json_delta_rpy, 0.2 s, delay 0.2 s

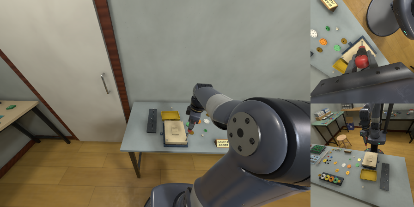R 411 -48 1031, 1 0 -100, -92 39 -1, 31. Base. Camera 26 155 1505, 77 1 -64, 2 -100 0

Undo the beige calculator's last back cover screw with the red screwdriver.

{"arm": {"position": {"x": -0.8, "y": -0.7, "z": -2.7}, "rotation": {"roll": -0.1, "pitch": 0.0, "yaw": 17.8}, "grip": 0.20}}
